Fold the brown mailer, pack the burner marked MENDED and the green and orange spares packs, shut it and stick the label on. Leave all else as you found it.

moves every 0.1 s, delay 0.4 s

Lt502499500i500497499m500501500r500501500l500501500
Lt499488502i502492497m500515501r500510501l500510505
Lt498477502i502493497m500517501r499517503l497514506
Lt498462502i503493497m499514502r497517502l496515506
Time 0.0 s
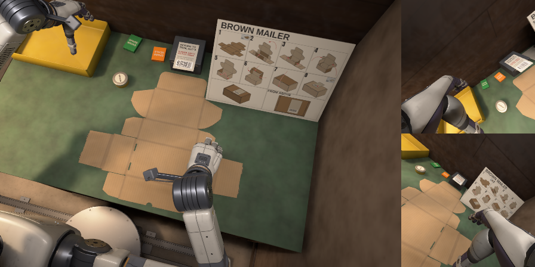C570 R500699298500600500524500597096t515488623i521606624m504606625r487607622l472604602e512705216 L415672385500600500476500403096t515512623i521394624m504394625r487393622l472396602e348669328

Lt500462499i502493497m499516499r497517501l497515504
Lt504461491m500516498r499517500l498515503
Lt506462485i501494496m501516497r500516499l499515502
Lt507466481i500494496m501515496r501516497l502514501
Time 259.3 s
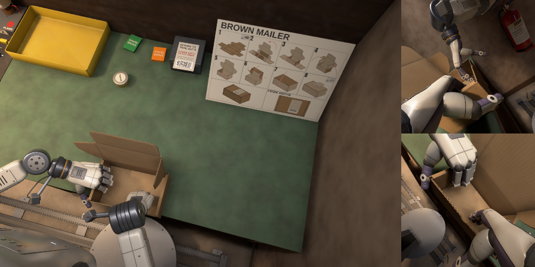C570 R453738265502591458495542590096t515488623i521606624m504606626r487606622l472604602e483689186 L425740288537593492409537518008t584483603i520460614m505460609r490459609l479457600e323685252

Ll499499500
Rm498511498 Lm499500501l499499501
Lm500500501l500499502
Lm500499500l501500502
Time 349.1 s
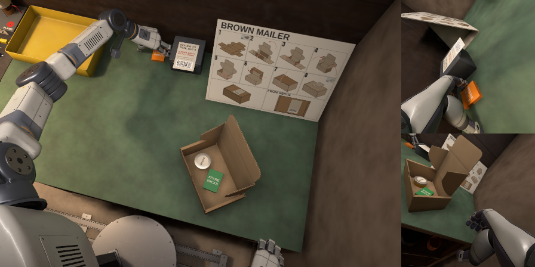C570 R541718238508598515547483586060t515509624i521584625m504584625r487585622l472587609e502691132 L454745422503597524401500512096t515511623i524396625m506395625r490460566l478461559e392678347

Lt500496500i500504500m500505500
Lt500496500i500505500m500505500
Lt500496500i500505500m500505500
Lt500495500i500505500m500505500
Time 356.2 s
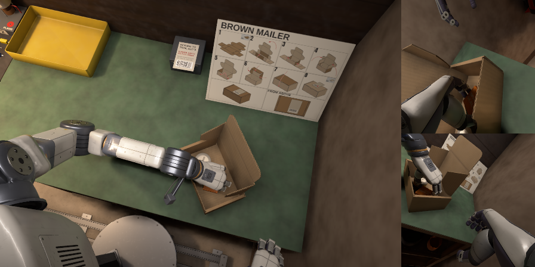C570 R541718238508598515547483586060t515509624i521584625m504584625r487585622l472587609e502691132 L512740295510597522407501538046t514485624i524422625m506425625r490457556l478458551e409707319

Li500496500m500493500r500502503l500501501
Lt501502500i500498500m500496500r500502507l501502505
Lr500501505l500502504
Li500501500r500500503l501501506
Lr500500502
Ll501501504
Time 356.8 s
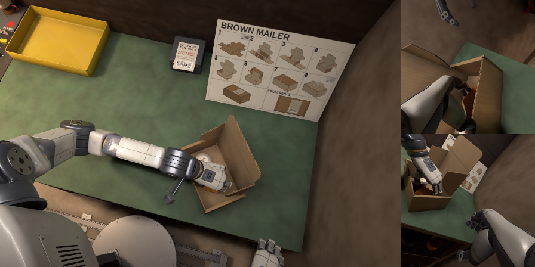C570 R541718238508598515547483586060t515509624i521584625m504584625r487585622l472587609e502691132 L512740295509597522407500538057t514489625i524417626m506418626r490458557l478458551e409707319

Lr500500502l500500502
Lr500500502l500500501
Lr500500502
Rt500497501i500504501m500502500r500498500
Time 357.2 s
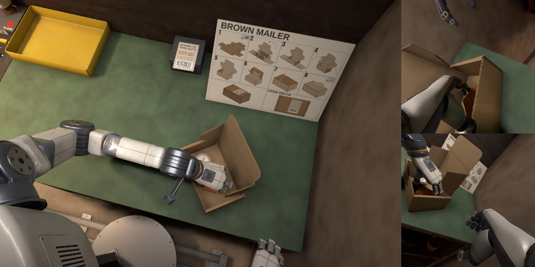C570 R541718238508598515547483586060t515509624i521584625m504584625r487585622l472587609e502691132 L512740295509597522407500538058t515490624i524417626m506417626r490459562l479461557e409707319

Rt500491501i501511501m501508501r500483494l501492501
Rt500484500i502514501m502515501r501465478l504468494
Rt501483498i502513499m502518500r503460455l507452470
Rt501488498i502510498m502514499r502474453l505464456
Rm501508499r502491469l502486461
Rl500500479
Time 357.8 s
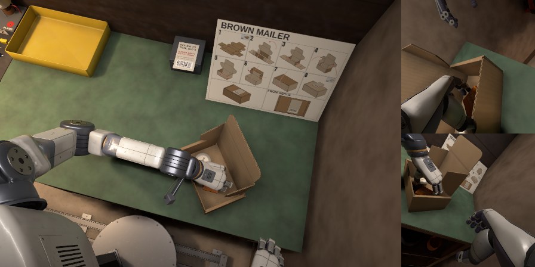C570 R541718238508598515547483586073t514503625i522592626m504589626r487574618l473582610e502691132 L512740295509597522407500538057t515490624i524417626m506417626r490459566l478461559e409707319

Rr500501497l500500492
R501495501501500500500t500506501i500492501m500493500r500500498l501500496 L499495500t500507500i500492500m500493500
R507476503504499498500t500516501i500488501m500488500 L498479499t500508500i500491500m500492500
R513457505508499495500i500488500m500489500r500500499l500500499 L496462499
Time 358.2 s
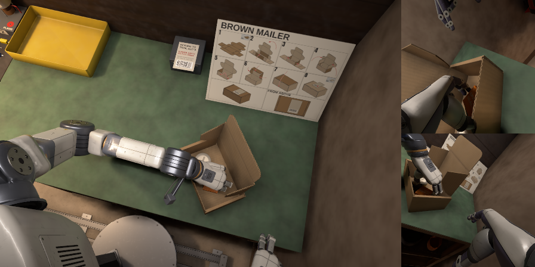C570 R541718238508598515547483586096t515488623i524604625m506606626r490540569l478539566e502691132 L512740295509597522407500538057t515490624i524417626m506417626r490459566l478461559e409707319

R514449506509499494500t499512500i500490500m500489500 L494455498
R512450509509499495500i500489500m500488500 L489459498
R508453516507501496500t500507500i500495500m500489500 L476470497
R501458524505504497500i500496500m500495500 L464483500499501501500
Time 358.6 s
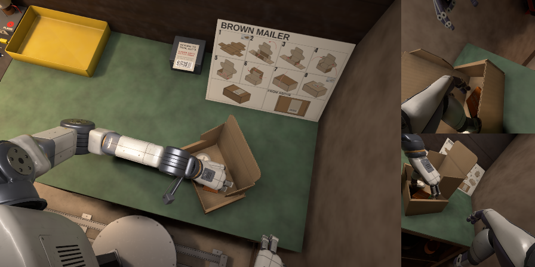C570 R543711239510598519546478586082t516499625i524595626m506597626r490540566l479539560e503690132 L511734295510597522407501538071t515496625i524410626m506410626r490459566l478461559e409706320

R493463533503508499500t500505500 L461492512496504501500e460487517
R488468540501510500500t501515499i499492500m500494499r500500498l501501498 L465496526494507500500
R485471544499511500500t500505500i500498500m500496499r500500499l501500499 L470499538492511500500
R484472546499512500500t500497500m500499500r500500501 L474500545490513500500
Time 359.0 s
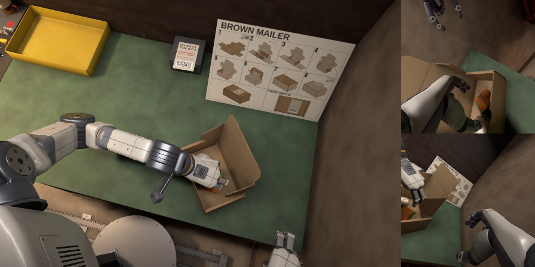C570 R547691245517594530545465582061t515509624i524585626m506584626r490540566l478539560e509687135 L504719293510597522408501538074t515498624i524409626m506409626r490459566l478461559e410704324

R484474547499512501500m500503500l500500501 L476500548489513500500e458451529
R484478547499512501500r500500501 L477499547489512500500e466458520
R485484546499511500500t500498500m500501500e507485565 L478500545488512499500e476468513
R485490548499509500500e510475553 L482501542488512498500e487482506
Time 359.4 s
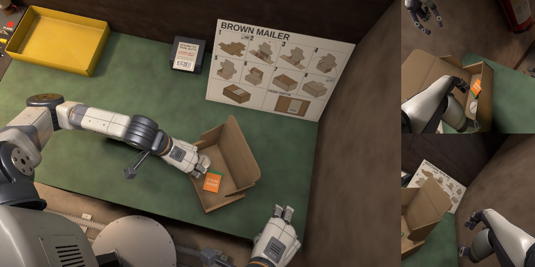C570 R542677261521593529556464575046t516518624i523580626m506580625r490540565l479539559e518690158 L489718304512599512413504549074t515498624i524409626m506409626r490459566l478461559e391694334

R486495549500509500500e512468545 L493503532488512496500
R487498549500509500500e503473546 L504506522488513494500
R488499549500508500500e492482549 L512509514487513492500
R487498549500508500500e490479547 L516510510487512492500
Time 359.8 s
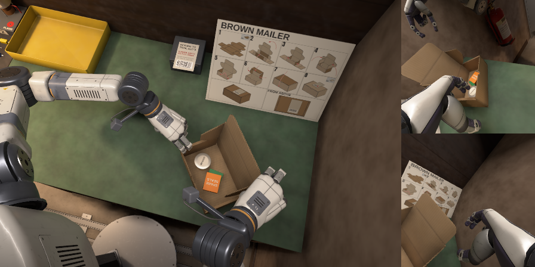C570 R535669281525594524568466564056t515511624i524582626m506582625r490540566l479539560e522686189 L480718324513599493423515562074t515498624i524409626m506409626r490459566l478461559e376676343

R486499549500508500500e495467543 L517511508488512492500
R487498544500507500500e497462536 L518510508488512491500
R493499526501504500500e498475521 L518511508487512491500
R498499508 L518511509487511491500
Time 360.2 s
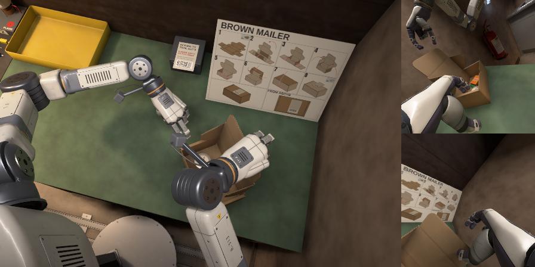C570 R529667302527594520576466555056t515511624i524582626m506582625r490540566l479539560e523675209 L482720332520594472438534571074t515498624i524409626m506409626r490459566l478461559e381680342

L519511508488511491500
R501500498 L517509507489511492500
L510506505493507496500
hold
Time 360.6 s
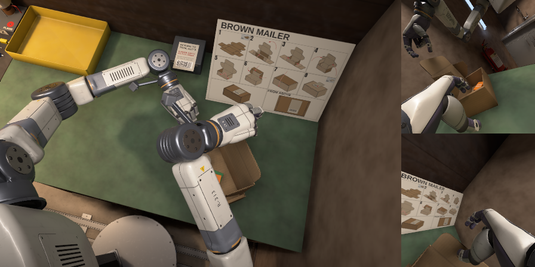C570 R525667317530594518580466549056t515511624i524582626m506582625r490540566l479539560e521662224 L489724335525584451457555572074t515498624i524409626m506409626r490459566l478461559e397689339

hold
hold
hold
hold
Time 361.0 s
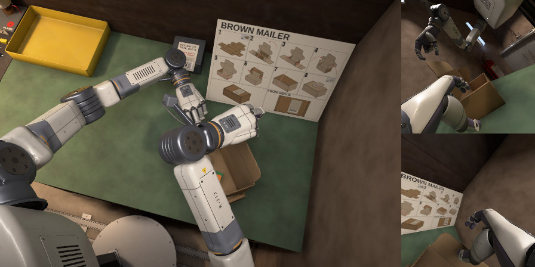C570 R526667316529594518580466549056t515511624i524582626m506582625r490540566l479539560e521663224 L495727337526574438471568568074t515498624i524409626m506409626r490459566l478461559e417691338

R502501500 L502501500
hold
hold
R500501500 L500500499
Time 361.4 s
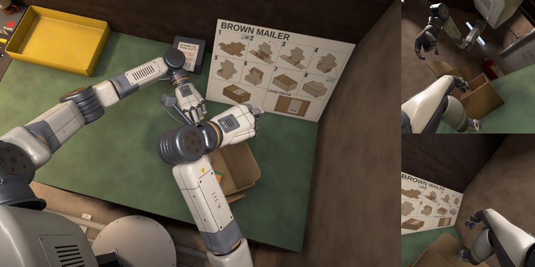C570 R525667316529594518580466549056t515511624i524582626m506582625r490540566l479539560e521663224 L495727337526574438471567568074t515498624i524409626m506409626r490459566l478461559e417691338

R500508500500500499500e504497497 L503505494
R501516500501501498500e507495494 L507510490500501500500
R502519500502501497500e508495492 L507511490
R502520500502501497500e507495493 L505509493
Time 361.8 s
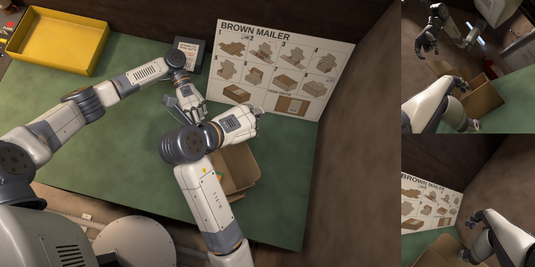C570 R525667316529594518580466549056t515511624i524582626m506582625r490540566l479539560e521663224 L495727337526574438471567568074t515498624i524409626m506409626r490459566l478461559e417691338

R501520500502500497500e506494494 L502509496
R500518500501500498500e505493496 L500509499
R500511500501500499500e503495498 Li500501500
R501505500
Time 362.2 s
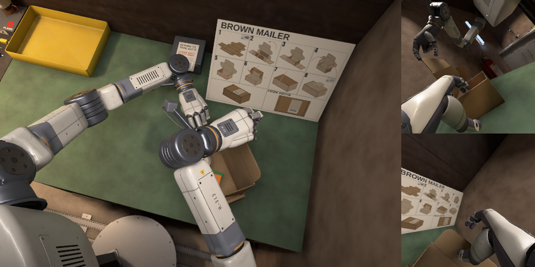C570 R526674316532593519580462547056t515511624i524582626m506582625r490540566l479539560e523661222 L497731334525574438471567568074t515498624i524409626m506409626r490459566l478461559e419693336

R501501501 Li500504500m500504500
Li500505500
Lm500505500
Li500505501
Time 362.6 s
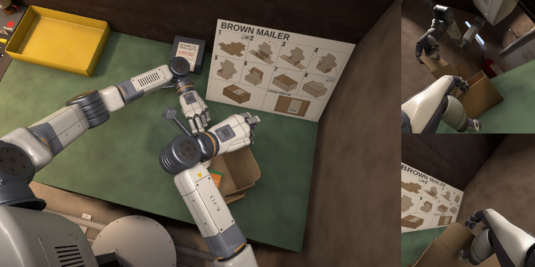C570 R526679316535591521579459546056t515511624i524582626m506582625r490540566l479539560e526659220 L498732333526573437472568568077t515498624i524406625m506406625r490459566l478461559e420693335

Li500505501m500505500
R500500501 Li500506501m500506500
hold
Li500507501m500506501
R501500501 Lm500506501
L499505500m500506501
Rt500506500i500495500m500495500 Li499507501m500506501
Lm500507500
Ri500495500m500495500
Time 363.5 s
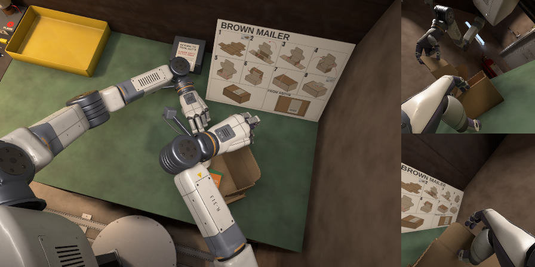C570 R526679316535591521579459546056t515511624i524582626m506582625r490540566l479539560e526659220 L498732333526573437472568568075t515498624i524407625m506407625r490459566l478461559e420693335

Rt500504500i500494500m500495500
Rt500504500i500494500m500495500 Li500508500m500507500
Rt500504500i500494500m500495500
Rt500504500i500494500m500495500 Lm500507500
Rt500504500i500494500m500495500
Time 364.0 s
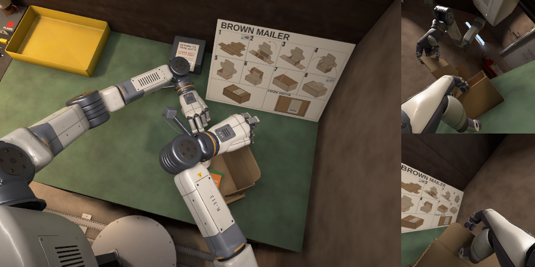C570 R526679316535591521579459546045t515517624i524577626m506577625r490540566l479539560e525659220 L498732333526573437472568567075t515498624i524408626m506408625r490459566l478461559e420693335

Rt500504500i500494500m500495500 Lm500508500
Rt500504500i500494500m500495500
Rt500505500i500494500m500495500
Rt500505500i500494500m500495500
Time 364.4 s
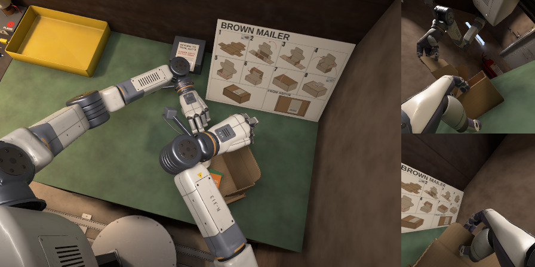C570 R526679316535591521579459546033t515521624i524569626m506571625r490540566l479539560e525659220 L498732333526573437472568567075t515498624i524408625m506408625r490459566l478461559e420693335

Rt500505500i500494500m500495500
Rt500505500i500494500m500495500
Rt500505500i500493500m500495500
Rt499505500i500493499m500495500 Li500507501
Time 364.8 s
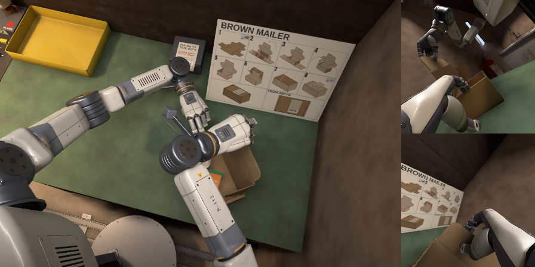C570 R526679316535591521579459546021t515526625i524561626m506564625r490540566l479539560e525659220 L498732333526573437472568567074t515498624i524409625m506408625r490459566l478461559e420693335

Rt499505500i500495499m500495500
Rt499500500i500498499m500495500
Rt500500499m500495500 Li499508501m500508500
Rt500509498i498496499m500498499
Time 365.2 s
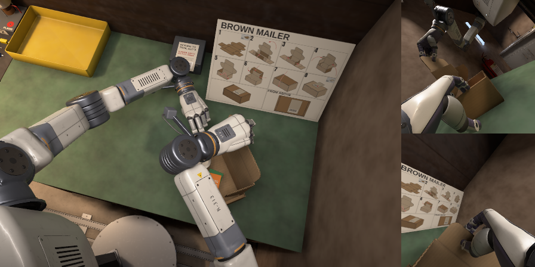C570 R526679316535591521579459546009t516532625i524554626m506558625r490540566l479539560e525659220 L498732333526573437472568567074t515498624i524409625m506408625r490459566l478461559e420693335

Rt502520494i497491497m499495496r500500497l500500498
Rt503529489i496486494m499491494
Rt503529488i496484493m499491495r500500497l501500497
Ri496484493r500500497
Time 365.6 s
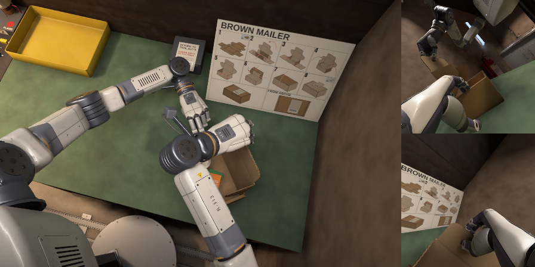C570 R526679316535591521579459546005t515532625i524552626m506552625r490540566l479539560e526659220 L498732333526573437472568567074t515498624i524408626m506408625r490459566l478461559e420693335

Rr500500497l501501498 Lm501509499
Rr500500497l500500498
Rt503528488r500500497l500500498 Li500508500
R497501499502500496500e502497499
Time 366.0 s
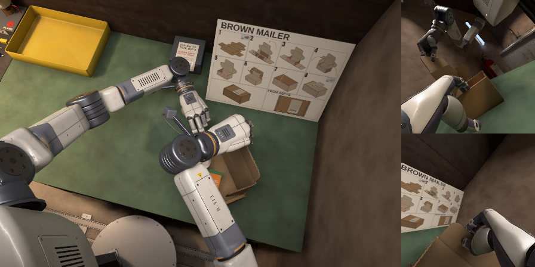C570 R526679316535591521579460546000t515536624i524551625m505549623r490540563l479539557e525659220 L498732333526573437472568567074t515498624i523408626m506408625r490459566l478461559e420693335

R489501496506500489500r500501497l500501498
R483502493508500484500e500502499
R482504493509500483500e497507500 Lm500508500
R484505494510500483500t502528488r499501499l500501498e494516499
R486506494510500483500e491523498
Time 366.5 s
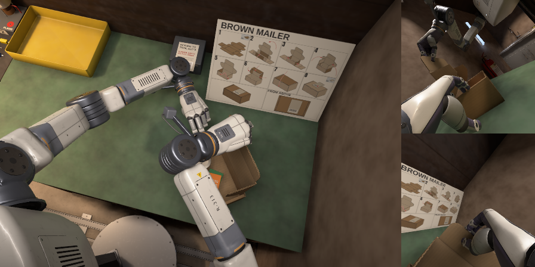C570 R525679316536591522578458546000t515536624i523551625m505549623r490540559l479540554e526659220 L498732333526573437472568567074t515498624i524409625m507409625r490459566l478461559e420693335

R488508495510500483500e490524498
R489509496509500483500r500501499e489524497
R489510496509500483500e488525496
R490512496510500483500e487525496
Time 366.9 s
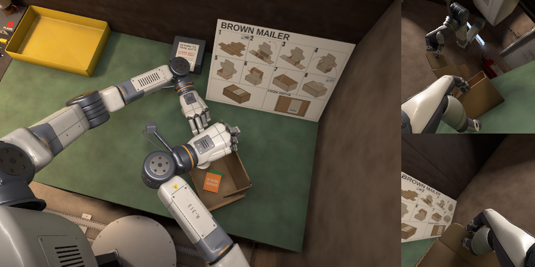C570 R519680313555577533566436539000t515536624i523551626m505549623r490541557l478541552e524662220 L498732333526573437472568567074t515498624i524409625m506408625r490459566l478461559e420693335

R490514496510500482500e486525495
R490516496510500482500e485525495
R493513497507500486500e488519496 Li499507501
R498509499
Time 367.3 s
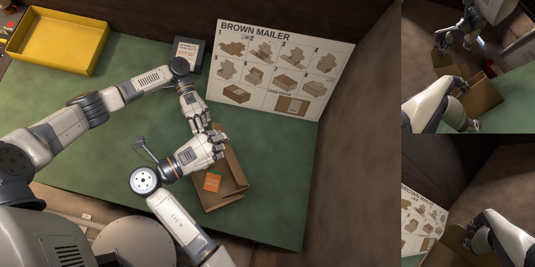C570 R514681311571556542549417528000t514536624i523551626m505550623r490542556l478541551e520672219 L498732333526573437472568567074t515498624i524409625m506408625r490459566l478461559e420693335

hold
Rt503525489m500490495r500501499 Lm500509500
hold
R502507501502500496500
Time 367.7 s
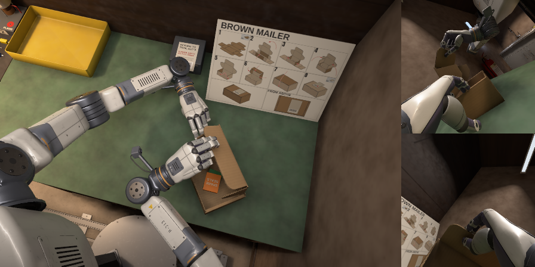C570 R509685309581532548528405516000t514538624i523551626m505551623r490542556l478541551e514681217 L498732333526573437472568567074t515498624i524409625m506409625r490459566l478461559e420693335

R501514501506500490500e490514496 Li500507501
R501521501508500486500e483521495
R502525501507500485500e481522495
R504525502506500487500e481520496
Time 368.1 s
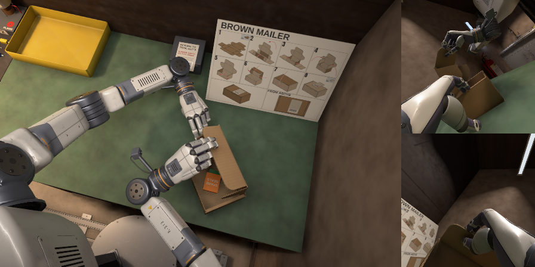C570 R509685309582530549526405515000t514538624i523551626m505551624r490543556l478542551e514682217 L498732333526573437472568567074t515498624i523409626m506409625r490459566l478461559e420693335

R507524503505500490500e481518497 Li500507500
R509522504503500494500e484514498 Lm500508499
R510519504501500497500e488510499
R510516504501501498500e490508500
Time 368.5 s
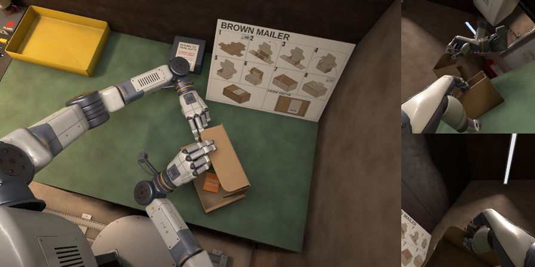C570 R508692309586508551507400504000t514538624i523551625m505551624r490543556l478542551e508688216 L498732333526573437472568568074t515498624i523409626m506409625r490459566l478461559e420693335

R510515504500501499500e490507500
R509514504499500500500e492506499
Ri497486494m500488493 Lm501508500
hold
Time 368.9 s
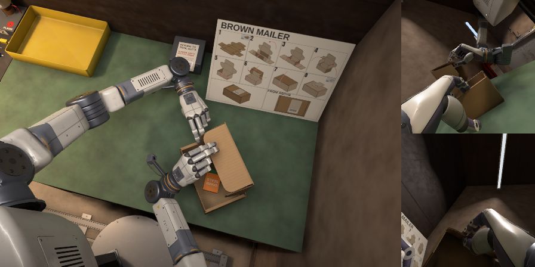C570 R511698310586497551498400498000t513537624i522550625m505551623r490543556l478542551e502694215 L498732333526573437472568568074t515498624i524409625m506409625r490459566l478461559e420693335

R503507501
hold
Rt505524490i498485493m504485492 Li500507500
hold
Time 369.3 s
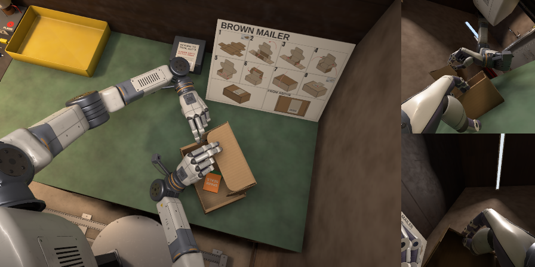C570 R512700311586494551495400497000t513538624i522551626m502553624r490543556l478542551e499696215 L498732333526573437472568568074t515498624i524409625m506409625r490459566l478461559e420693335

hold
Rt502523490i495487494 Li500506501m500507500
R502505502t500512496i497494498m501493497
R501504502t499500500i499500500m499500500e497505496
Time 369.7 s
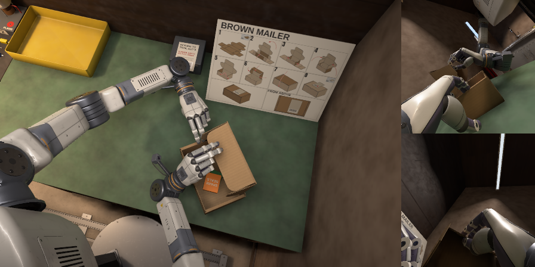C570 R513700311586494551495400497000t514538624i524551626m502553624r490543556l478542551e499696215 L498732333526573437472568568074t515498624i524409625m506409625r490459566l478461559e420693335

R496504500498500503500t500497500i501502500m499502500e493509492
R490504498497500504500t500496500i501507501m499505500e490513489 Lm500507500
R487502496497500504500t501489499i500516499m500513500r500498502l500499501e489513487
R487499496498501504500t501478500i499529498m501526500r500499503l500499503e488513487
R487499495498501504500t500476500i498531496m501529499r500498507l501497504e486513487
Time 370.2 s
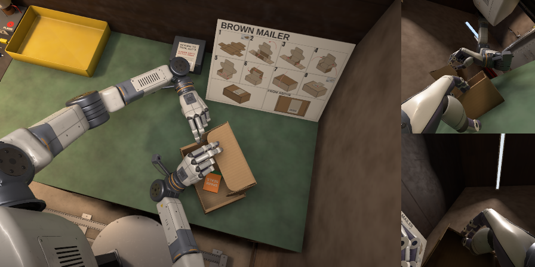C570 R513700310586495551496400497001t514537624i525552626m503553625r490543556l478542551e498697214 L498732333526573437472568568074t515498624i524409625m506409625r490459566l478461559e420693335

R487499495498500503500i497525496m505530496l501499505e485513487
R486498495498500503500i499507500m506522496r500499503e485512487
R487496496498500504500i500498502m503503500r500500502l500500503e489509490
R488494496496500507500t501499500i501494502m500491503r500500502 Lm500507499
